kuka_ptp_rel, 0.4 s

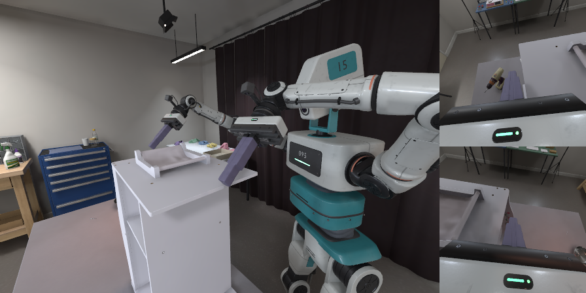R joints 110 22 -78 43 -84 69 -7, 744 -148 549, 63 39 -67, 51 -86 -3, 0. L joints 150 39 -118 108 -93 91 85, 521 280 549, 64 40 -66, 50 -87 -4, 0. Torso joints 401. Base. Camera 596 641 703, -17 -96 -22, -98 18 -3

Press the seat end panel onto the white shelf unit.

R: PTP_REL {A1 0.24, A2 -5.24, A3 -0.18, A4 -7.64, A5 -0.32, A6 -0.77, A7 -2.63}
L: PTP_REL {A1 -0.68, A2 2.82, A3 0.05, A4 -0.45, A5 -1.52, A6 -3.03, A7 -2.53}
